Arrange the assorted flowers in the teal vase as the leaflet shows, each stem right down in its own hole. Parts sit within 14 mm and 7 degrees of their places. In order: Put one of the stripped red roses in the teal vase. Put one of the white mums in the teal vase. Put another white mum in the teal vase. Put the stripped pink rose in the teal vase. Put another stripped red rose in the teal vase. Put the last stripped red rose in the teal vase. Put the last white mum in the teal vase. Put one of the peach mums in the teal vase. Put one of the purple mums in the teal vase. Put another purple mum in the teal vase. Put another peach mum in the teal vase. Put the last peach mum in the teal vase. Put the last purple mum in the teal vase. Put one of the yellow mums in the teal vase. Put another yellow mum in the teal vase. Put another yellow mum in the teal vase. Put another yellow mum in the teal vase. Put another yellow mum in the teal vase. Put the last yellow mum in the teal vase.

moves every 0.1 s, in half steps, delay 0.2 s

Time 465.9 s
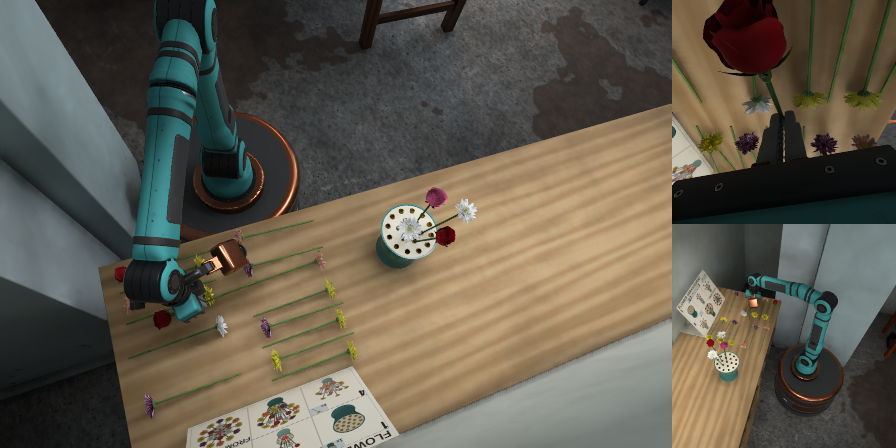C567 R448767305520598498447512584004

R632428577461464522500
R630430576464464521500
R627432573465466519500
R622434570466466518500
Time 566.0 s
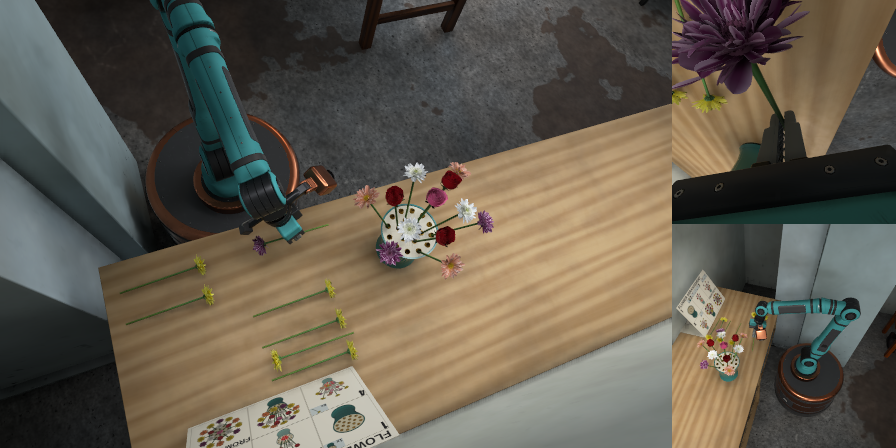C567 R501767351532595493442525578004

R556434546446468521500
R557436544448468520500
R560436544449468521500
R562436543450468519500
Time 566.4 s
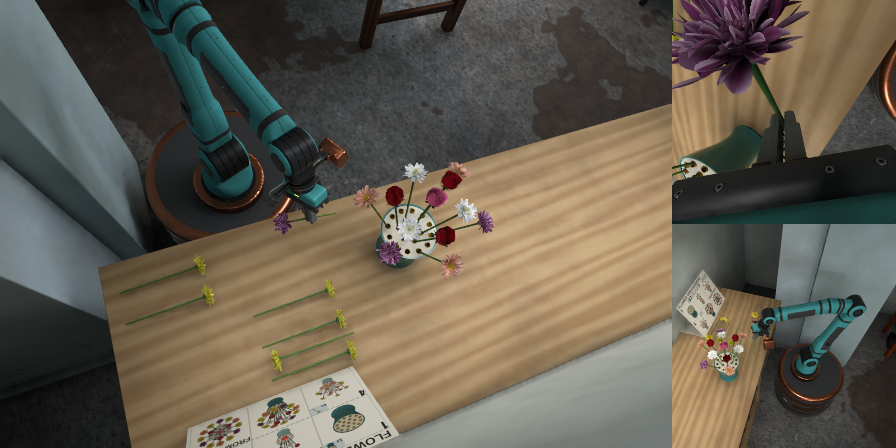C567 R511757358522593469425536555004

R565436543449468521500
R571436542448468520500
R578434542445468523500
R587432543442468523500
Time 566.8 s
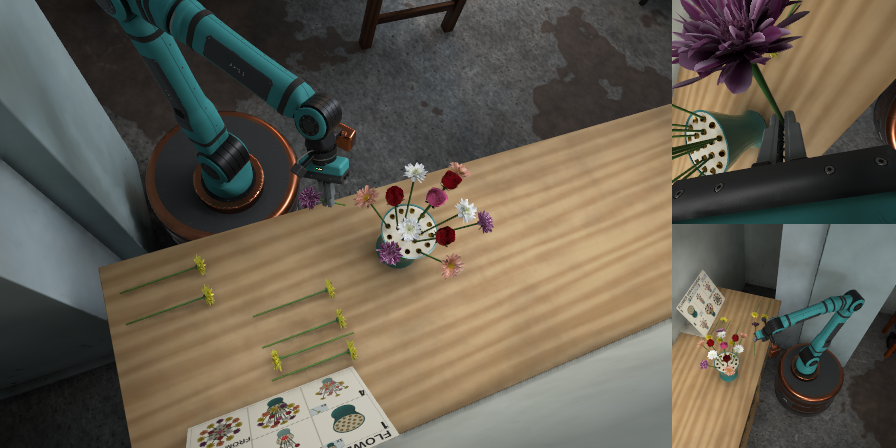C567 R519748364519584450414538532004

R596430544437468524500
R605426548431466525500
R612426549429466526500
R619428546427468525500
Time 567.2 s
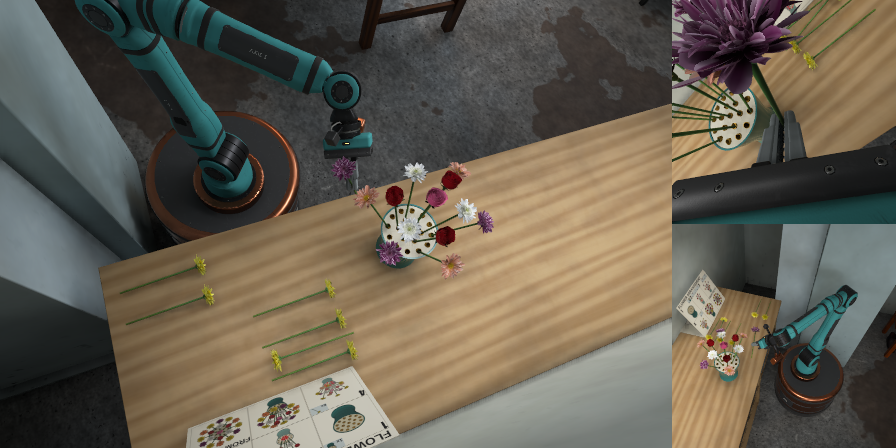C567 R533737371519567428405531504004

R617442535431470523500
R610460520439474518500
R584488502456482514500
R554510489473490508500
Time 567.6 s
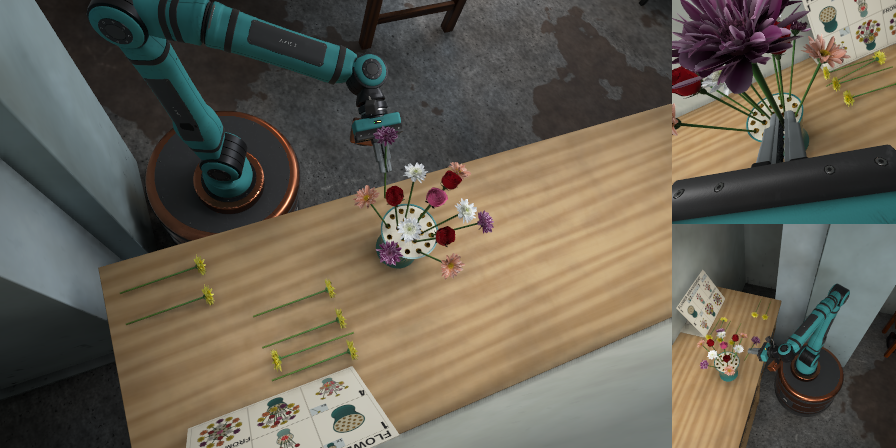C567 R554725378527534410404511475004

R526516487
hold
hold
hold
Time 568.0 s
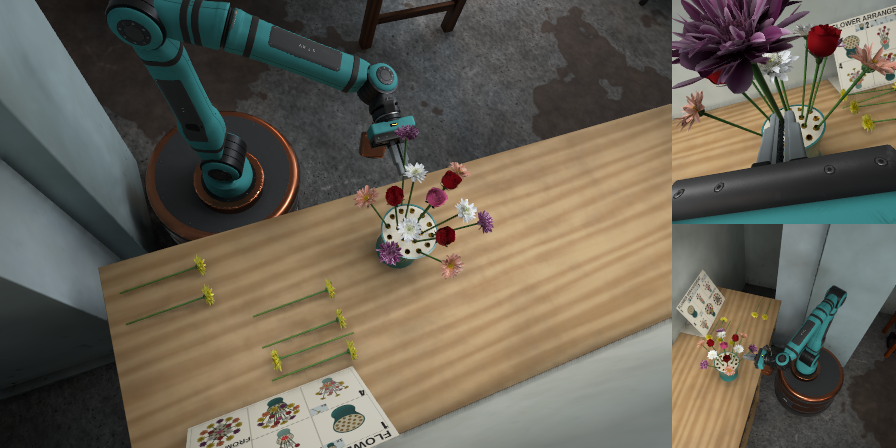C567 R564726377531521407405502468004

hold
hold
hold
R496498499
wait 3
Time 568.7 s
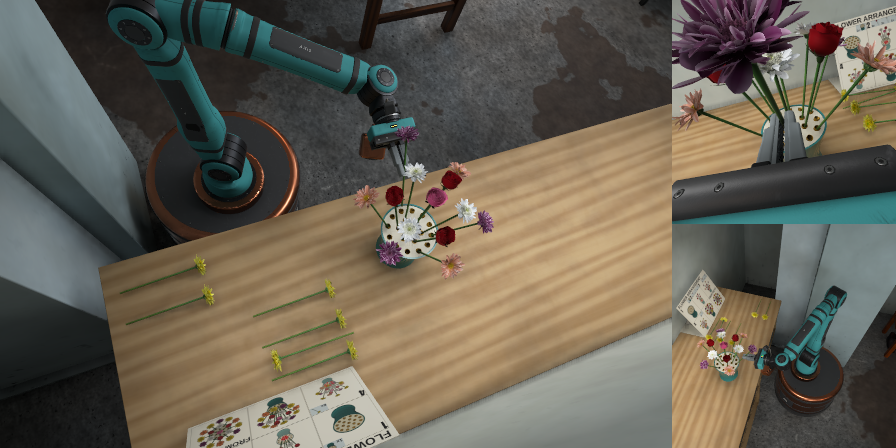C567 R564727377532521407405502468004

hold
R498502499
R498506496
R501518491
R502528487
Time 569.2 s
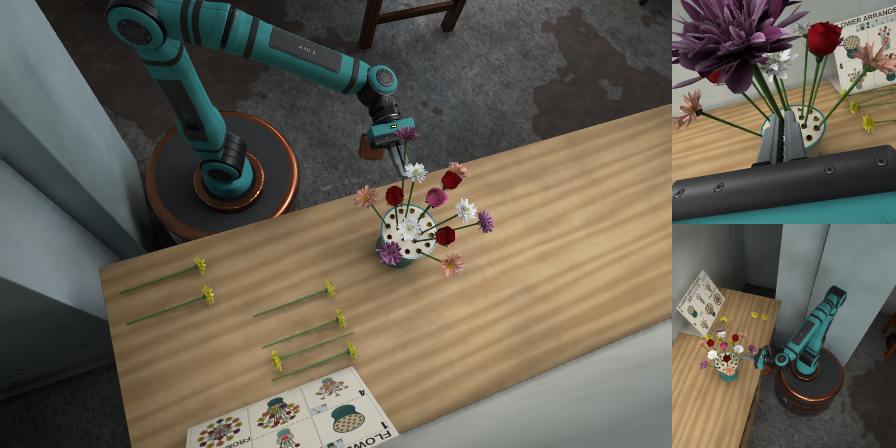C567 R563727377532521407405502468004

R505542479
R508552474
R509558472
R508556474
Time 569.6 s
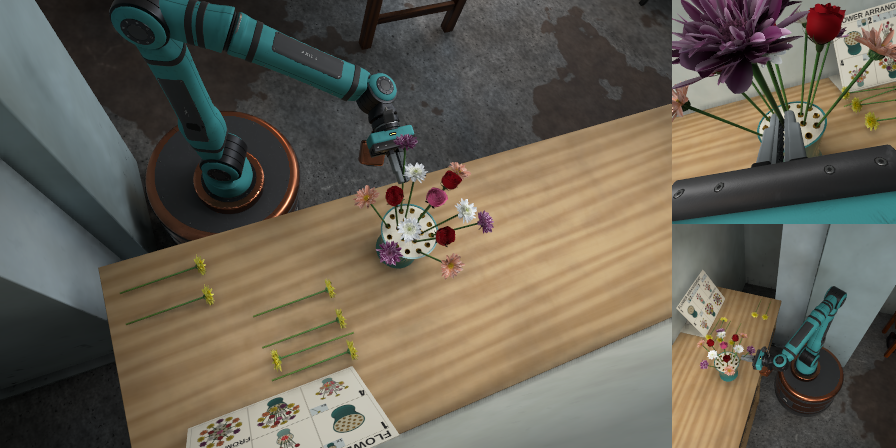C567 R564731375532521407405502468004

R505542479
R502530487
hold
hold
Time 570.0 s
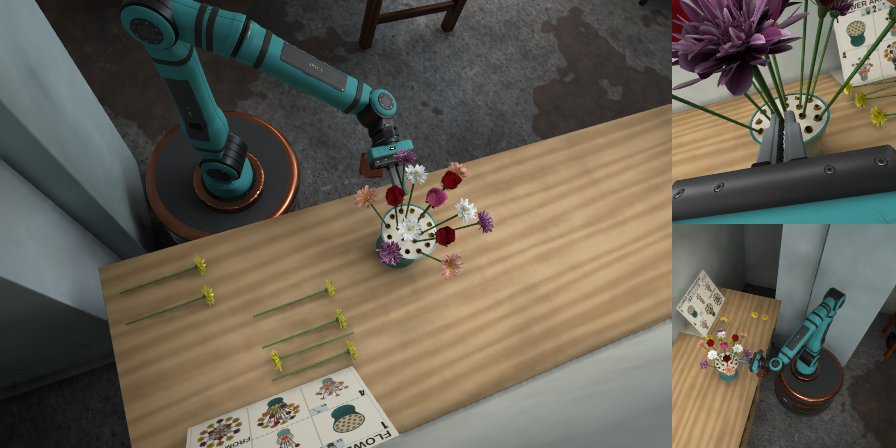C567 R566741370532521407405502468004

hold
hold
R497498501500500500524
hold
hold
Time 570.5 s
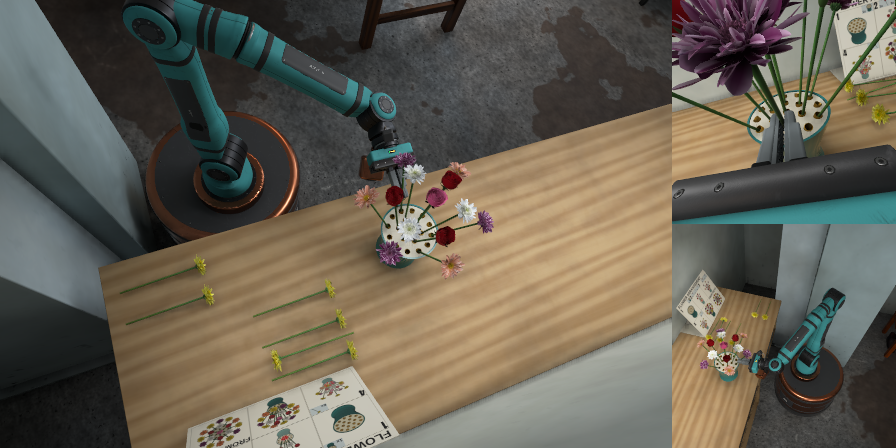C567 R566743369532521407405502468004

hold
hold
hold
R491500528
R477504550499500497500
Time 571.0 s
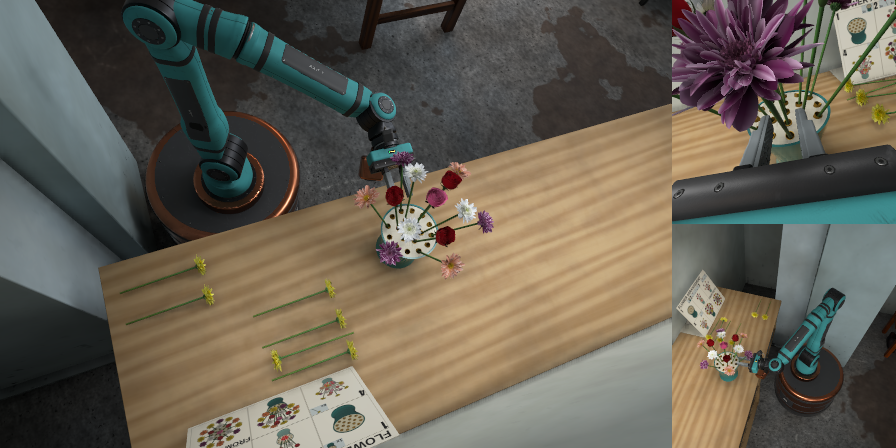C567 R566743369532521407405501468028

R450514558504510481500
R424522547509524462500
R405526524514536444500
R393526506516544435500
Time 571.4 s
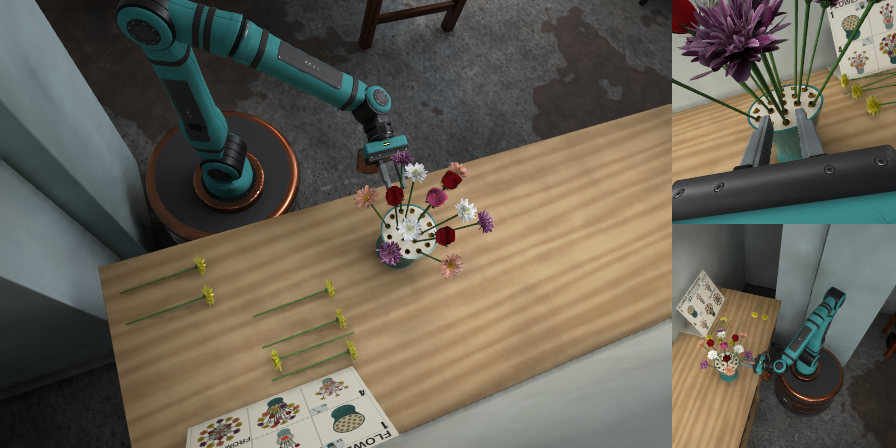C567 R561744376530520407405507471028

R388526493517546429500
R387526485516548428500
R387524480515550425500
R388526479514550427500
